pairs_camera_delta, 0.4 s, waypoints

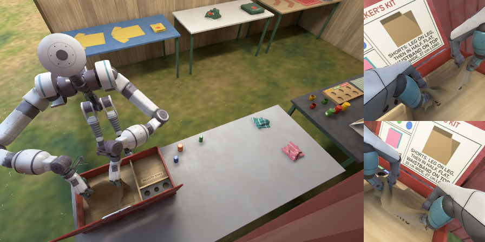R -587 444 1206, 12 58 80, 52 65 -55, 4, tips 22 47 153, 29 69 155, 6 73 153. L -433 394 1246, -12 66 74, -26 -74 62, 3, tips 23 -49 152, 29 -72 154, 6 -74 153. Base. Camera 1369, 0 -62 -78

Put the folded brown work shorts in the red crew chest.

R: position x=-21 y=-3 z=+70 rotation rx=+0.1 ry=-0.1 rz=+0.0 grip=-4 thumb thumb_x=+3 thumb_y=+24 thumb_z=-9 index index_x=+0 index_y=-16 index_z=-7 middle middle_x=+0 middle_y=-4 middle_z=-2 | L: position x=-21 y=-3 z=+71 rotation rx=+0.2 ry=+0.0 rz=+0.1 grip=-3 thumb thumb_x=+2 thumb_y=-18 thumb_z=-7 index index_x=+0 index_y=+14 index_z=-5 middle middle_x=+0 middle_y=+4 middle_z=-2 | base forward=+0 left=+0 turn_left=+0.0
